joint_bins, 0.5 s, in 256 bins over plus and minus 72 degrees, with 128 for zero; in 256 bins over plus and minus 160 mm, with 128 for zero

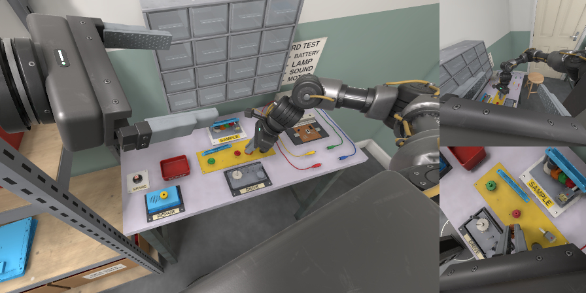R joints 52 64 -67 110 -59 -12 -109, 480 -343 62, 25 34 -91, 81 -59 0, 9. L joints 103 20 -57 140 -53 -16 -59, 321 -92 525, 11 -95 -30, -96 -3 -27, 110. Torso joints 725. Camera 117 -35 660, 55 -29 -78, -46 -89 0

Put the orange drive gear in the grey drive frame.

127 125 126 143 123 127 122 0 128 128 128 128 128 128 128 255 128
